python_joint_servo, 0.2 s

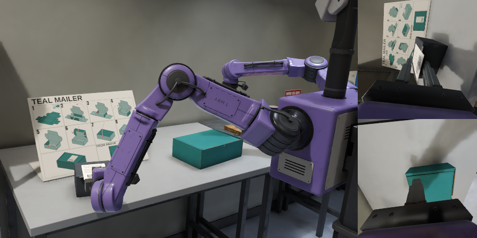R joints 117 27 65 81 -42 -93 -17, 589 -126 961, 12 1 -99, -99 -5 -12, 0. L joints 130 40 -44 96 -109 105 84, 476 551 881, 92 -34 -18, -17 6 -98, 32. Torso joints 670. Base. Camera -429 1008 1347, 73 -63 -26, -64 -77 5
right.servo_j([2.036, 0.472, 1.143, 1.411, -0.729, -1.630, -0.293])
right.gripper.move(0.000)
left.servo_j([2.262, 0.693, -0.761, 1.675, -1.894, 1.833, 1.467])
left.gripper.move(0.032)
torso.move(0.670)
base.move(0.000, 0.000, 0.000)

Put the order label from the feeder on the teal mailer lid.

left.servo_j([2.259, 0.697, -0.759, 1.665, -1.905, 1.838, 1.469])
left.gripper.move(0.000)
